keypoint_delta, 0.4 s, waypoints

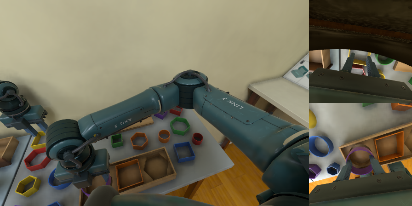R -173 434 148, -1 100 -1, 97 1 24, 53. L -454 443 327, 0 100 3, 97 0 23, 35. Base. Camera 502, 0 66 75, 100 0 0

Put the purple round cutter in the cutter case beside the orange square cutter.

R499512500495501501504501504 L497506497
